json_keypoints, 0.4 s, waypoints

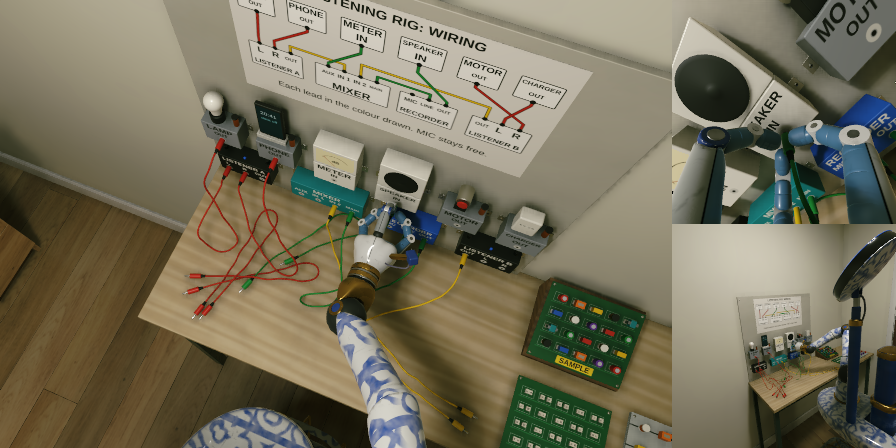R 672 -39 243, 100 -1 -10, -10 -12 -99, 13, tips 0 -12 129, 14 6 131, -15 7 131. Base. Camera 199 -93 1282, 35 13 -93, 38 -92 1
{"arm": {"points": [552.7, -37.0, 254.8, 673.8, -36.6, 259.4, 670.5, -40.7, 226.6], "thumb": [0.0, -12.4, 128.8], "index": [14.0, 6.1, 131.1], "middle": [-14.6, 7.1, 131.3]}, "base": [0.0, 0.0, 0.000]}

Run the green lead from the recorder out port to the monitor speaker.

{"arm": {"points": [550.5, -40.4, 247.8, 671.2, -39.5, 257.6, 669.3, -39.3, 224.4], "thumb": [0.0, -12.5, 128.7], "index": [13.1, 4.9, 130.9], "middle": [-14.6, 7.1, 131.2]}, "base": [-0.1, -0.1, 0.000]}
